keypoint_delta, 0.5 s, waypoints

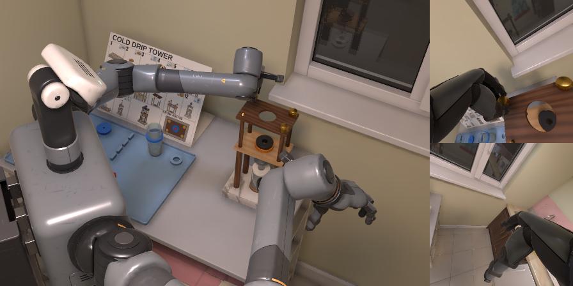R 285 978 733, 0 100 0, 92 0 40, 96, tips 17 -13 122, 29 106 123, 6 107 125, -18 107 121. L 153 1143 1304, 0 100 0, -19 0 -98, 16, tips 16 -29 123, 25 -63 125, 6 -61 125, -14 -43 57. Base. Camera 2315, 2 72 69, 100 -3 0

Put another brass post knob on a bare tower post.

R500500500 L500510499503501515497501486t501489497i500506498m500504498r500501501 B500500500
